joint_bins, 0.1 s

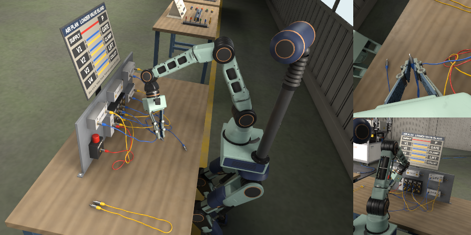R joints -12 23 -8 102 27 75 -140, 417 149 116, -32 37 -87, 75 67 1, 12. Torso joints 298. Base. Camera 274 1144 955, 6 -81 -59, -98 -15 11

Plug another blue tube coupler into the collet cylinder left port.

129 121 125 132 133 125 143 0 128 128 128 128
